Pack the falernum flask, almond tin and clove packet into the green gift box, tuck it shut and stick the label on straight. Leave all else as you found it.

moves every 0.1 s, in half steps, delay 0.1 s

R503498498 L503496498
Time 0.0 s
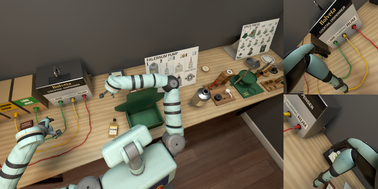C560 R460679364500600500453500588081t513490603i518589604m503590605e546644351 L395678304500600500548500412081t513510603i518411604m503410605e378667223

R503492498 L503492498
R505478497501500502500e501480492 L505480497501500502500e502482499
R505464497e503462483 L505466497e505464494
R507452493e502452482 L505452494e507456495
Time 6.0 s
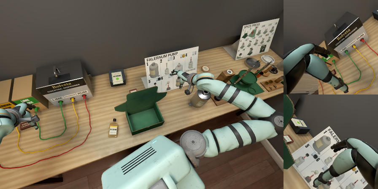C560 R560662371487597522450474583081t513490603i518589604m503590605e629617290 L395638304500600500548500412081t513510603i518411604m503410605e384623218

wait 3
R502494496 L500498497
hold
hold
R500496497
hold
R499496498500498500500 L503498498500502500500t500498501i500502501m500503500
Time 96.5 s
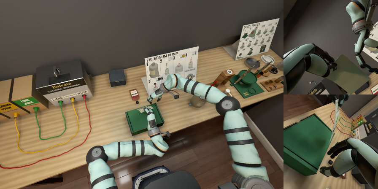C560 R530696355501600499403500477035t513516604i518564605m504563605e599628312 L516676329472550582516586452000t512463602i518457604m501456604e460662267

Lt502477487i498524484m503511493
hold
hold
Lm501510494
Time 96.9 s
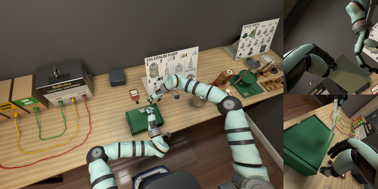C560 R531695353500600500403500477035t513516604i518564605m504563605e600627312 L517675327472550582515587453000t512463602i518457604m504456604e460662267

hold
hold
R495496493t500497500i500502500m500503500 L500506500502498499500
R489496491 L498516504500496497500t504478488i498522485m497511494
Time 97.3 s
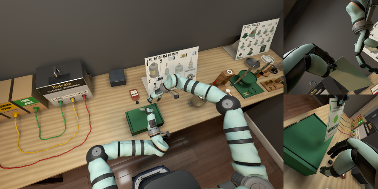C560 R531696354501600499403500477035t513516604i518564605m504563605e600628312 L516675329472550582516587453000t511463601i518459604m508455605e460662267

R482498491 L496522508500496497500
R477500492 L495522511500496497500t506478488i498520486m496513492
R473502492 L495522511500496497500
R467502491 L496522508500496497500t508478489i498519488
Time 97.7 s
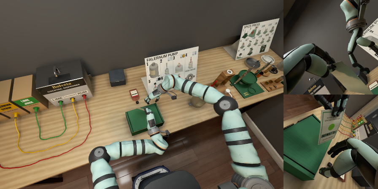C560 R525696353501600499403500477040t513513604i518565605m504566605e596629312 L515682331470550581520587454000t508462601i517461602m507453605e462666267

R465502488 L499522498500498497500t510478488i498518488m497515491
R462502487 L503520491e504528492
R462502487 L506518481t512480490i499512492m498513492
R463502489501500502500 L507518475
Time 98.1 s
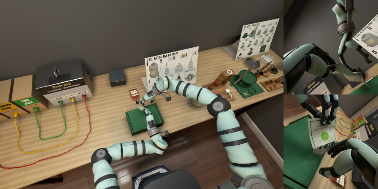C560 R517697351501600499403501477040t513513604i518565605m504566605e589631311 L516687330470550581521586454000t507463602i517463602m505454605e462672265

R469502490 L507518475t513479489
R473502489 L507520478i499514492e504534485
R477502492 L506522481t514478488i499515491m501514492e506534484
R483502490 L506524481t514477487i499516490
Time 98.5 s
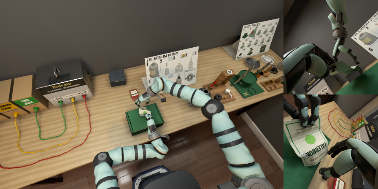C560 R511698349500600499403500477040t513513604i518565605m504566605e585633310 L517691326470550581521586454000t507464602i517461603m503454605e463678263

R495506482 L506524481i499517489
R505512472 L506522484t514475486
R509514472 L503512491t515475485m502513491
R510516476
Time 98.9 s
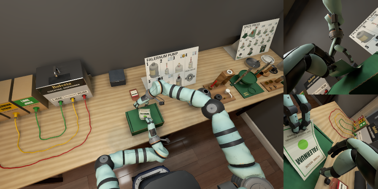C560 R510701345500600500403500477040t513513604i518565605m504566605e585632310 L518697323470550581521586454000t508464602i517461603m503455605e464683260

R507516483
R503516491
R501516494 L500498497
R502514496 L500500497
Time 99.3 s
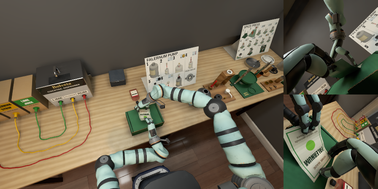C560 R511705343500600500403500477040t513513604i518566605m504566605e587633311 L518697323470550581521586454000t508464602i517460603m502455604e464684260

R502510496 L501506494t515474485m502512493
R502508496 L503514493
R503498498 L502516496
R503490493m500500501 L500514497t515474484m500514491e501516492
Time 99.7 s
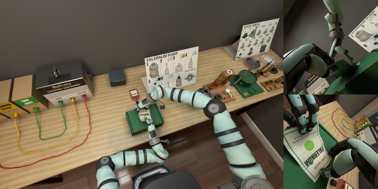C560 R511705342500600500403500477041t512513604i518566605m503566605e587633311 L518699322470550581521586454000t509464602i517460603m504455604e465685259

R509488474t501501501m500499501 L500508500e501512492
R517494454 L500502497
R514506464 L500498497
R504518485 Lt516474484
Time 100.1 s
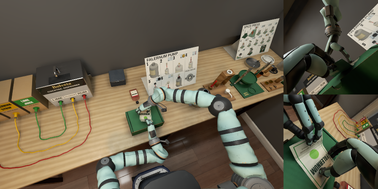C560 R514705336500600500403500477040t513513605i518566605m504565606e592629311 L518702322470550581521586454000t509464602i517460603m505455604e465687258

R500516497
R502518499m500501500
Rt500500499
R502518499
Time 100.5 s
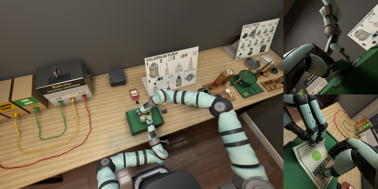C560 R513706336500600500403500477040t512513605i518566605m503565605e591629311 L518702322470550581521586454000t510464602i517460603m505455604e465687258

hold
Ri500500501m500502501 Lm500515490
hold
Rt501501501
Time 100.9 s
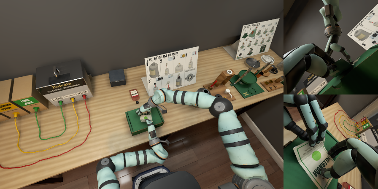C560 R513706336499600500403499477040t512512604i518565605m503565605e591629311 L518702322470550581521586454000t510464602i517460603m503455604e465687258

Rt501502501m501502501 L498498501m501514491
hold
Rm501502501 L498498501
hold
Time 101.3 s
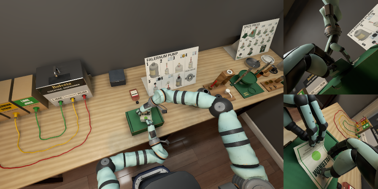C560 R513706336500600500403500477040t513513604i518565606m504565605e591629311 L518702322470550581521586454000t510464602i517460603m504455604e465687258

Rm500503501
hold
Lt509485494i499509495m500508496
Lt501500500i500501500m500501500
Rt501502501 Lt500501500i499499500m500499500
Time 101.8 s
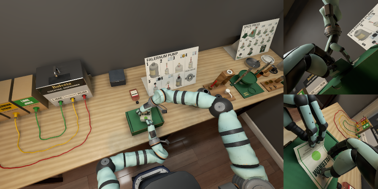C560 R514706336500600500403500477040t513513604i518566606m504565605e591629311 L518702322470550581521586454000t509465602i520460603m504454605e465687258

Lt500502500i497498500m500498500
Rm500503502 Lt501502500i499498500
Ri500500499 Lt501502500i500497500m500497500
Lt502508501i500490501m500494500
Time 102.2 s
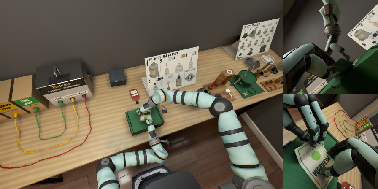C560 R514706336500600500403500477040t513513605i518566606m504565605e591629311 L518702322470550581521586454000t509467602i517458603m504453605e465687258

Rt501502500 Lt503510502i500490502m500494500
Rm500504501 Lt504511502i500491501m500495500
L500500503t504511502i500495501
L501500502t505510502
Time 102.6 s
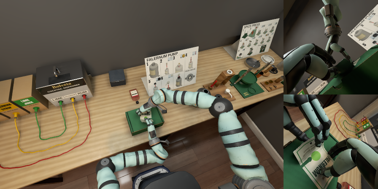C560 R513706336500600501403500477040t512513605i518566605m503565605e591629311 L518701322470550581521587454015t511474603i517447605m504446605e465687258

L502500496t504509502
Rt501502499 L503500493t504508502
L503498493
Rm500504502 L503496491t501502501
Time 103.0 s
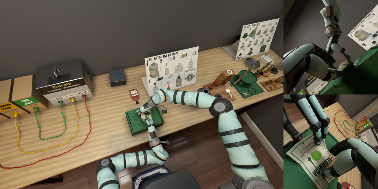C560 R514706336500600500403500477040t513513604i518566605m504565605e591629311 L519701320470550581521586454024t515482605i517446605m504446605e465688257

Rt501502500 L502494489t500499500
L502494489t498496499
L504494488t497495499
L506494484
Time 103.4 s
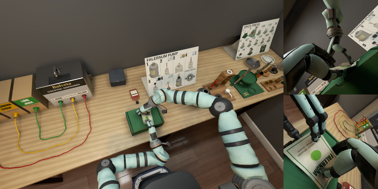C560 R514706336500600500403500477040t514513604i518566605m503565605e591629311 L520701318470550581521586454022t515480605i517446605m504446605e465689256

Rt499501501 L506492477t499497500
L508490470
Rm500505503 L510488466
Rm500505502 L509490472
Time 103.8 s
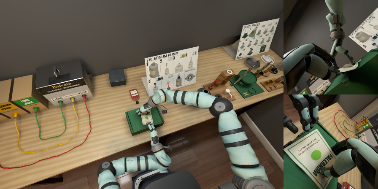C560 R514706336500600500403500477039t513514605i518566605m503565605e591629311 L522699311470550581521586454018t513476605i517446605m504446605e466693253

hold
hold
hold
Rt499500500
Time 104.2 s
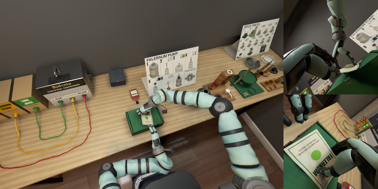C560 R514706336500600500403500477039t513514605i518566605m503565605e591629311 L522698310470550581521586454018t513476605i517446605m504446605e467694253

hold
Rt498500500 L500500500
Rm501506502
L498500501
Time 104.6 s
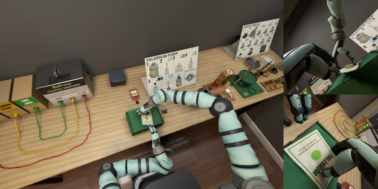C560 R514706336500600500403500477039t513514604i518566605m503565605e591629311 L523698310470550581521586454018t513476605i517446605m504446605e467694253

hold
hold
hold
hold
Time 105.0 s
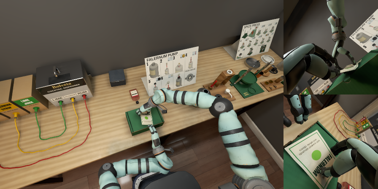C560 R514706336500600500403500477039t513514604i518566605m504565605e591629311 L522698310470550581521586454018t513476605i517446605m504446605e467694253

Rt498499500
hold
hold
Rm500507502
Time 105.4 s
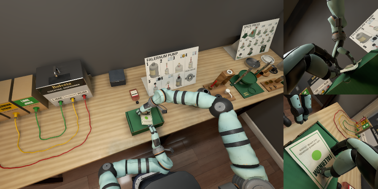C560 R514706336500600500403500477039t513513604i518566605m504565605e591629311 L522698310470550581521586454018t513476605i517446605m504446605e467694253

hold
hold
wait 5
Rt498499501
hold
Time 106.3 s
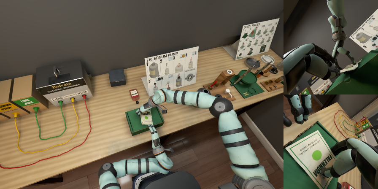C560 R514706336499600500403500477039t513513604i518566605m503565605e591629311 L523698310470550581521586454018t513476605i517446605m504446605e467694253

Rt498498501
Rm500507502
hold
hold
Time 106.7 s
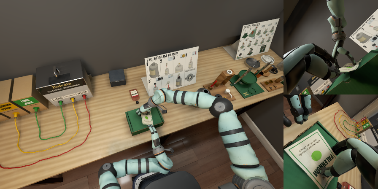C560 R514706336500600500403500477039t512514605i518566605m503565605e591629311 L522698310470550581521586454018t513476605i517446605m504446605e467694253

hold
hold
Rt499497500m500508502 L495502503499506508500
L491504504496512515500
